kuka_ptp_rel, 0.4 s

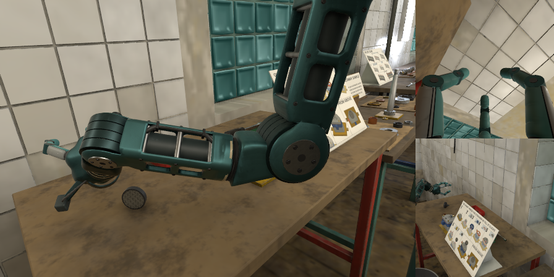R joints -60 5 100 -43 -76 48, 474 308 166, 99 14 2, -3 12 99, 68, tips 0 -42 153, 36 21 153, -36 21 152. Torso joints 758. Base. Camera -118 351 346, 79 -51 -34, -56 -82 -8

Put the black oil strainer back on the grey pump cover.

PTP_REL {A1 -2.55, A2 0.02, A3 -2.80, A4 -4.73, A5 0.88, A6 28.69}
GRIP(67.6)
